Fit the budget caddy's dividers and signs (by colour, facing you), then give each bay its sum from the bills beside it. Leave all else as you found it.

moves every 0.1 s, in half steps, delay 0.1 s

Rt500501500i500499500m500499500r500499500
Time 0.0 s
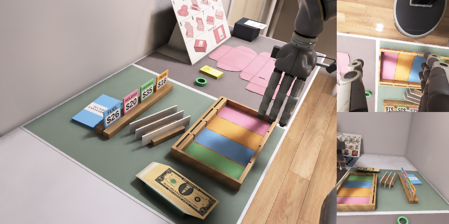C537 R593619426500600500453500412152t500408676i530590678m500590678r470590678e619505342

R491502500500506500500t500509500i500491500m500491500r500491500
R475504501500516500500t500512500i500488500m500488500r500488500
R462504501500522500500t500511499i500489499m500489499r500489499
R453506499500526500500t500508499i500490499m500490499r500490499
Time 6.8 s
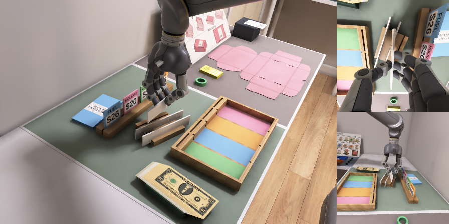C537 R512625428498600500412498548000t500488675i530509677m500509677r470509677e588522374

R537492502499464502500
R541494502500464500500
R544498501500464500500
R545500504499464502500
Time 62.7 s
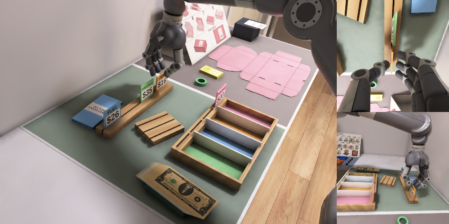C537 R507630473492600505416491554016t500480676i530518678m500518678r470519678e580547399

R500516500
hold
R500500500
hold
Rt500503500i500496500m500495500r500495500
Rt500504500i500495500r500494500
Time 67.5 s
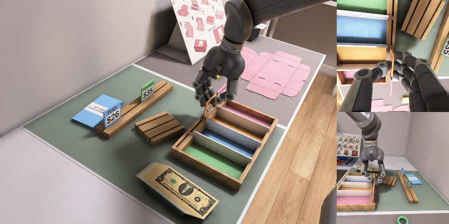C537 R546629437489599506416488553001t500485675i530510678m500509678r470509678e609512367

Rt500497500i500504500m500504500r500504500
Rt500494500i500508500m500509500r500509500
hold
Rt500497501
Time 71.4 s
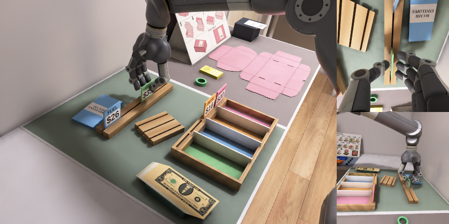C537 R495632455492600505416491553016t500479676i530518678m500519678r470519678e577542392

hold
Rt500505500i500496500m500495500r500495500
hold
Rt500505500i500496500m500495500
Rt500505500i500495500m500494500r500495500
Rt500505500i500495500m500494500r500495500
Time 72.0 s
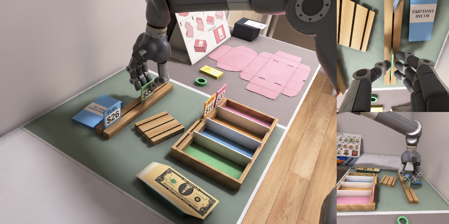C537 R495632455492600505416491553007t500483676i530515678m500514678r470514678e577542392

Rt500505500m500494500r500495500
Rt500502500i500495500m500499500r500495500
Ri500499500m500498499r500499500
Rt500510495i500496498m500494497r500496498
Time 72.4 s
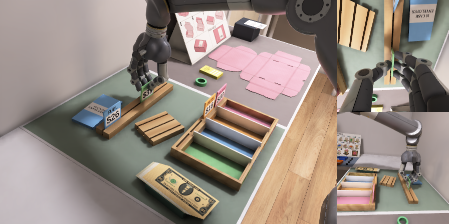C537 R495631455492600505416491553002t500486677i530510678m500510679r470510679e577542392

Rt500520490i500492496m500489495r500491496
Rt500526486i500488494m500486494r500487494
Rt500524487m500486494
R500488500i500488495
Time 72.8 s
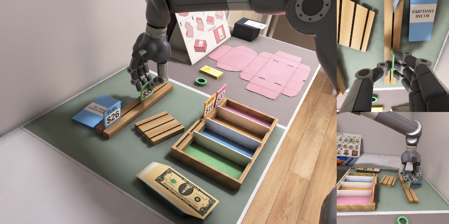C537 R495632455492600505416491553000t500488675i530510677m500509678r470509678e577542392

R501468498m500486494
R511456483
R526458455
R538468432
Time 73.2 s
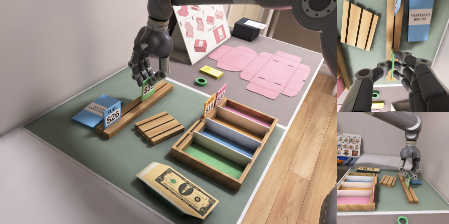C537 R498624450492600505416491553000t500488675i530510677m500509678r470509678e580535388

R543478416500500500500
R547488414
R549494413500500500500
R548498412e551450442
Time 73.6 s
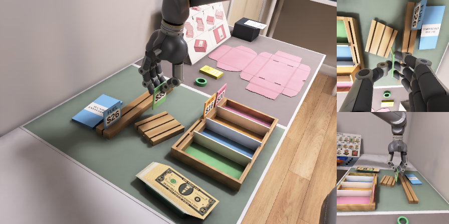C537 R508621431491599506416490553000t500488675i530510677m500509678r470509678e592520374

R548498412
R549500415
R549504415500500500500
R542508423
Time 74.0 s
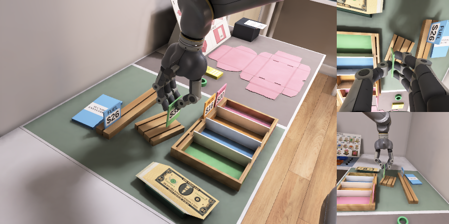C537 R519621412491599507416489553000t500488675i530510677m500509678r470509678e602511360

R534512439
R520514463
R507506486
hold
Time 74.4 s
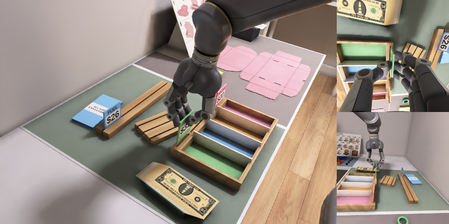C537 R524623403491599507416489553000t500488675i530510677m500509678r470509678e605508353

hold
hold
R500506500
R501512498
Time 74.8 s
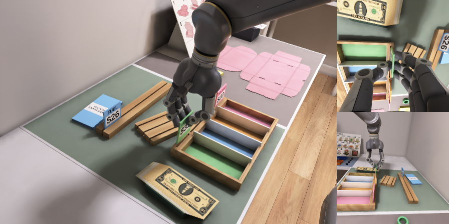C537 R524624403491599506416489553000t500488675i530510677m500509678r470509678e605509353

R501516498
R500518500
R500522500
R500524500
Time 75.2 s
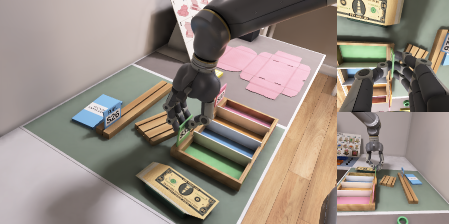C537 R524628403491599506416489553000t500488675i530510677m500509678r470509678e603509355

R500514500
R500504500
hold
hold
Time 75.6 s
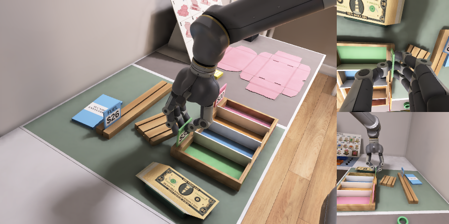C537 R524629403491599506416489553000t500488675i530510677m500509678r470509678e603510356

hold
hold
Rt500521490i500489496m500487495
Rt500509496i500495498m500494498r500495498
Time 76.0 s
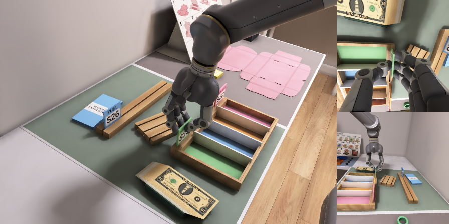C537 R524629403491599506416489553000t500488675i530510677m500509678r470509678e603510356

Rt500499500i500501500m500501500r500501500
Rt500498500i500502500m500502500r500502500
Rt500497500i500503500m500503500r500503500
Rt500497500i500504500m500504500r500504500
Rt500493500i500506500m500507500r500507500
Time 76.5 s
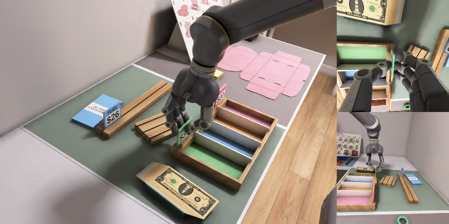C537 R524630403491599506416489553004t500485675i530513678m500512678r470512678e603510356

Rt500495500
Ri500504500
Rt500498500
hold
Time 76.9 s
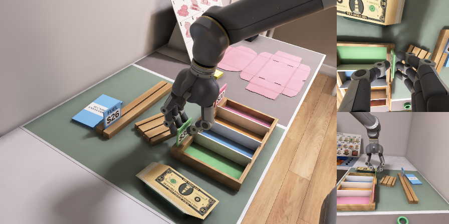C537 R524630403491599506416489553016t500480676i530518678m500518678r470518678e603510356

hold
R500498500
hold
R500498500
R497480501
R495452502
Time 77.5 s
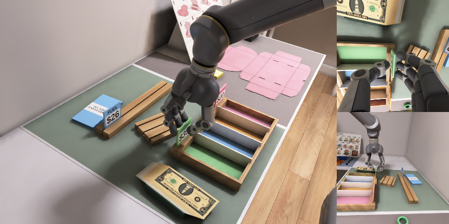C537 R524629403491599506416489553016t500479676i530518678m500518678r470518678e603509355

R479432507
R458428513498500499500
R434446521
R418472527
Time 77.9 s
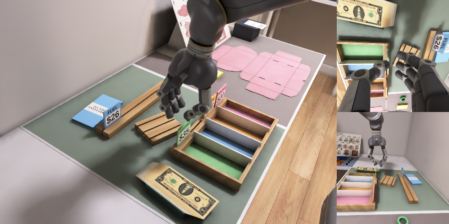C537 R517615405491599506416489553016t500479676i530518678m500518678r470518678e601510356

R408498528
R406514528e434546566
R408524528500500500500
R410528529
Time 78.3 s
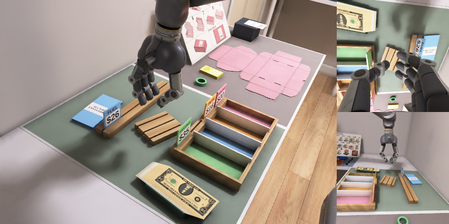C537 R497614411492600505416491553016t500479676i530518678m500518678r470518678e587520370

R409532527500500500500
R412534526
R427534522
R447532517
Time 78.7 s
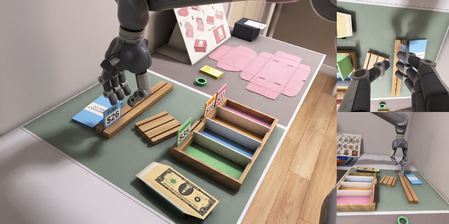C537 R478622417493600504416492554016t500479676i530518678m500518678r470518678e570534377

R469522509
hold
hold
hold
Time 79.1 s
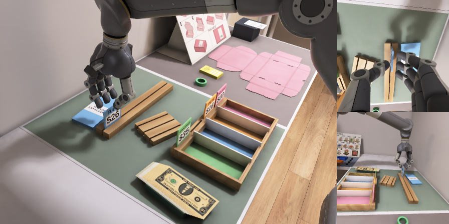C537 R472625419493600505416491554016t500479676i530518678m500518678r470518678e567538378

hold
R497512501
R496524503
R496530503
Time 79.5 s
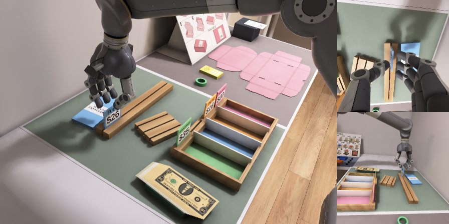C537 R472627419492600505416491554016t500479676i530518678m500518678r470518678e566539379

R499526502
R500514500
hold
hold
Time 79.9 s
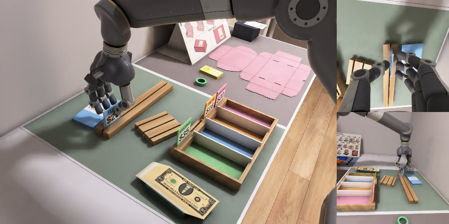C537 R471632419493600505416491553016t500479676i530518678m500518678r470518678e566540379

Rt500503500i500497500m500495500r500496500
Rt500504500i500496500m500494500r500495500
hold
Rt500504500i500496500m500494499r500495500
Rt500504500i500496500m500494499r500495500
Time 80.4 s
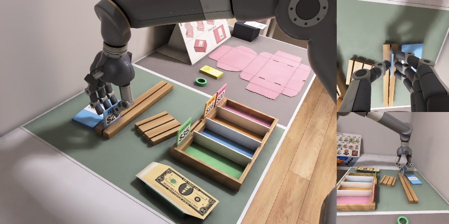C537 R471632419493600505416491553007t500483675i530515678m500513678r470514678e566540379

Rt500504500i500496500m500495500r500495500
Rt500504500i500496500m500496500r500495500
Rt500499500i500496500m500501500r500496500
Ri500496501r500499500
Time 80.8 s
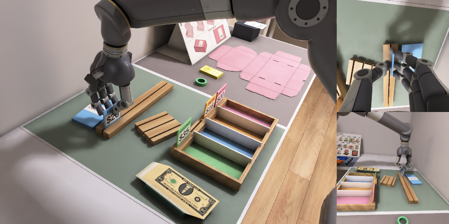C537 R471631419492600505416491553001t500485676i530511678m500509679r470509679e566540379

Rt500506497i500499499m500496498r500497498
Rt500516493i500495497m500491496r500493496
Rt500525488i500491494m500486494r500488494
R500496500t500525488i500489495m500486495r500487495
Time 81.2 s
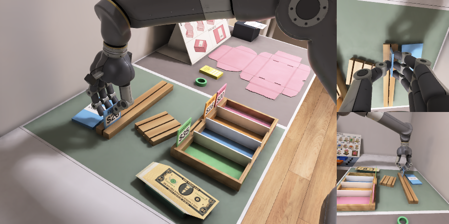C537 R471632419493600505416491553000t500486675i530509677m500508677r470508678e566540379

R501478498
R507458499m500486494r500487494
R535446502t500523488i500489495
R564444502
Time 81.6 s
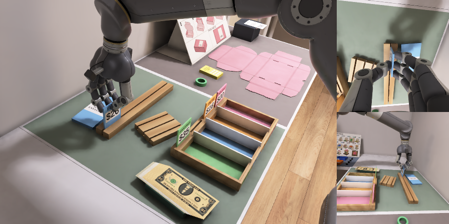C537 R473625419492600505416491553000t500487675i530509677m500508678r470508678e569535378

R582444500
R589448499
R591450500500500500500
R593450501e577448471
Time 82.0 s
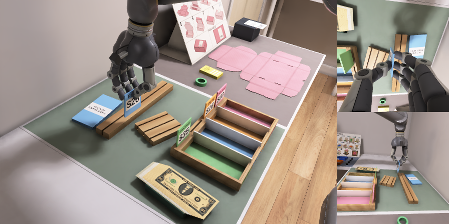C537 R491614420492599506416490553000t500487675i530509677m500508678r470508678e585522371

R594450499e572454466
R596454500498500499500
R598462501
R598476501
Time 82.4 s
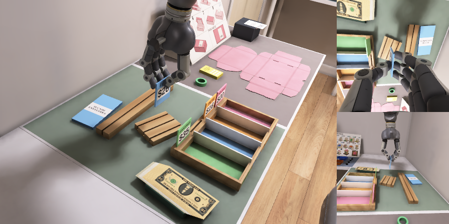C537 R512603420491599506416489553000t500487675i530509677m500508678r470508678e601512362

R595508502
R584540501
R560570500
R533588501500500500500
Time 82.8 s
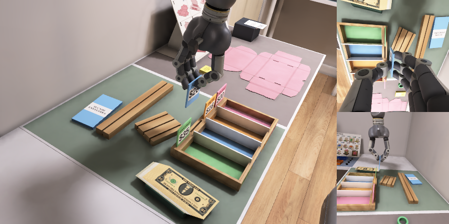C537 R532607420491599506416489554000t500487675i530509677m500508678r470508678e609508354

R513582500
R504560500
R503528499
R501508498
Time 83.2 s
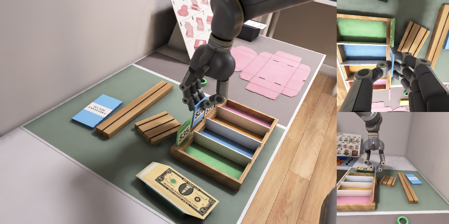C537 R535623420491599505416489553000t500487675i530509677m500508678r470508678e607509358

hold
hold
R500504500504498502500
R502508501505496504500
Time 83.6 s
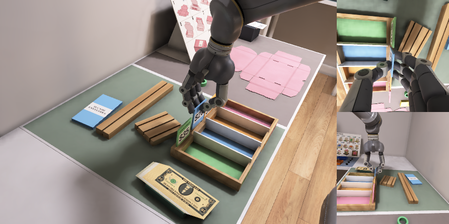C537 R535624420491599506416489553000t500487675i530509677m500508678r470508678e607509357

R500512500
R500518500
R500522500
R500522500
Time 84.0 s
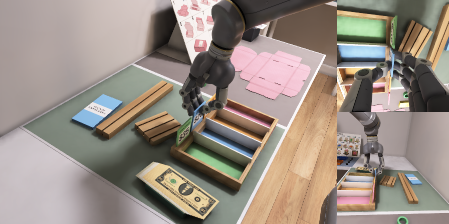C537 R535627420489599507415487552000t500487675i530509677m500508678r470508678e607510359

R500514500
Rm500485493r500488495
hold
hold
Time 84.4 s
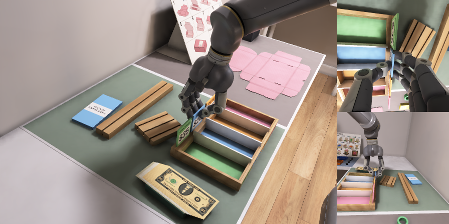C537 R535629420489599508415486552000t500487675i530509677m500508678r470508678e607510359

Rt500517492i500491496m500489495r500491496
Rt500506498i500497499m500496499r500497499
R500502500t500499500i500501500m500501500r500501500
Rt500498500i500502500m500502500r500502500
Rt500497500i500503500m500503500r500503500
Rt500496500i500504500m500504500r500504500
Rt500486500i500513500m500515500r500515500
